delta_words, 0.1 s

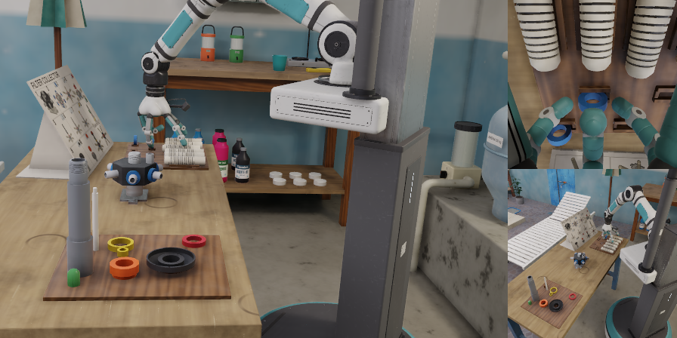R -295 457 1884, 0 100 0, -73 0 -68, 98, tips 0 -119 127, 110 -36 130, 19 25 146, 13 -17 93, -29 -10 146. Base. Camera 482, 2 27 96, 100 -6 0

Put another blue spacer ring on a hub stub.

R near 1 close 4t500500500i501500499m495493500r500500500l508503500 B500500500
